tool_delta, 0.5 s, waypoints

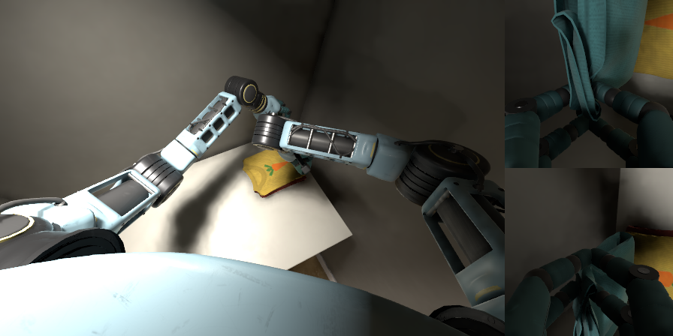R 166 511 344, 59 76 27, -70 65 -31, 0, tips 19 -2 131, 19 6 133, -19 2 131, -19 -16 131. L 100 516 489, 58 76 27, -70 64 -32, 2, tips 20 7 127, 19 -11 129, -19 -5 127, -19 5 127. Base. Camera 718, 0 87 50, 100 0 0

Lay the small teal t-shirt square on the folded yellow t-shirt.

R503610504508500500500t500526482i500459466m500465469r500539473 L503608502508501501498t499481489i500534476m500529479r500473480 B500500500
